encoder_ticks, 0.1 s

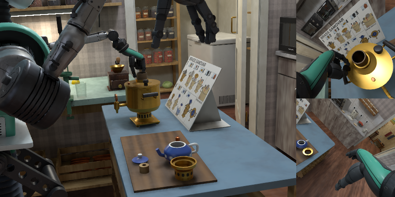R joints 0 82 57 106 89 -104 10, 366 -471 467, 1 0 -100, 100 1 1, 96, tips 15 -12 123, 21 106 124, 4 106 125, -13 107 122, -28 104 102. L joints 77 63 -64 76 76 -60 5, 620 407 219, 0 1 -100, -99 12 0, 1, tips 4 -37 125, 26 -61 126, 7 -44 70, -10 -42 62, -21 -41 56. Torso joints 264. Base. Camera -4 -1128 546, 39 88 -26, 91 -41 -5
2044,2984,2694,3259,3056,866,2162,96,15,-12,123,21,106,124,4,106,125,-13,107,122,-28,104,102,2920,2761,1321,2917,2914,1367,2106,1,4,-37,125,26,-61,126,7,-44,70,-10,-42,62,-21,-41,56,264,0,0,2048

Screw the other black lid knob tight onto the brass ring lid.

2044,2985,2693,3259,3056,867,2162,96,15,-12,123,21,106,124,4,106,125,-13,107,122,-28,104,102,2919,2760,1321,2914,2915,1369,2103,0,0,-37,125,29,-61,126,7,-44,70,-10,-42,61,-22,-41,56,264,0,0,2048
